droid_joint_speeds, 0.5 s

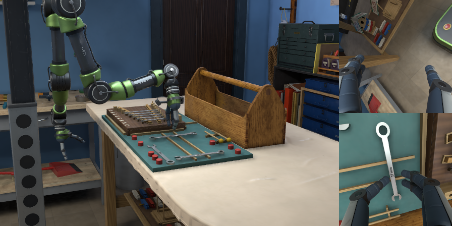R joints -3 10 95 -32 -106 -91, 527 -229 1034, 3 16 -99, 6 99 16, 25, tips 0 -21 145, 12 21 147, -12 20 147. L joints 87 -5 59 -3 -71 -63, 161 451 744, 54 2 -84, -74 -47 -49, 126, tips 0 75 145, 12 -74 147, -12 -74 147. Torso joints 833. Base. Camera -150 -1919 1528, 35 91 -23, 93 -36 0

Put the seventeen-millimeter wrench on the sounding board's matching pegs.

[-0.01, 0.01, -0.03, -0.04, 0.04, -0.05, 0.80, 0.000, 0.000, 0.000, 0.000, 0.000, 0.000, 0.000, 0.000, 0.000, 0.00, 0.00, 0.00, 0.00, 0.00, 0.00, 0.00, 0.000, 0.000, 0.000, 0.000, 0.000, 0.000, 0.000, 0.000, 0.000, 0.000, 0.000, 0.000, 0.000]
